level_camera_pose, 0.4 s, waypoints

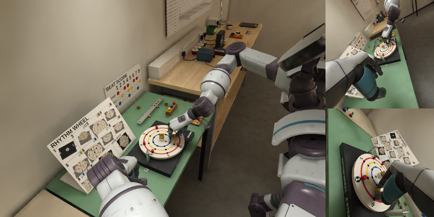R 36 841 888, -18 93 31, -96 -11 -24, 4, tips 21 40 153, 24 73 156, 9 56 78. L -146 708 482, -1 100 0, -5 0 -100, 42, tips 22 -27 153, 34 -89 154, 9 -89 154. Base. Camera 923, -2 60 80, 100 4 0
R509710472482593531404489476004t500500500i500500500m500500500 L464677370499600500495500400042t500500500i500500500m500500500 B500500500

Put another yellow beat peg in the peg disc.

R509710472482593531404489476015t500492499i499508499m500499508 Lm500499500
